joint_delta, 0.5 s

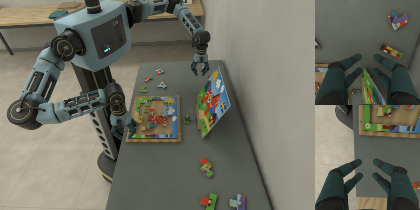R joints 22 65 -41 131 61 -93 20, 343 -246 170, 0 0 -100, 83 56 0, 24, tips 18 -20 131, 19 20 131, -19 19 131, -19 -19 131. L joints 76 80 -102 106 -99 66 58, 397 396 129, 0 -1 -100, 86 50 -1, 24, tips 19 20 131, 19 -20 131, -19 -20 131, -19 20 131. Torso joints 814. Base. Camera 832 -630 855, -46 59 -67, 83 55 -8

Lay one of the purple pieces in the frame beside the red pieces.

R499500499500499501500501t500500500i500500500m500500499r500500500 L445382472140638408194500t500500500i500500500m500500500r500500500 B500500500
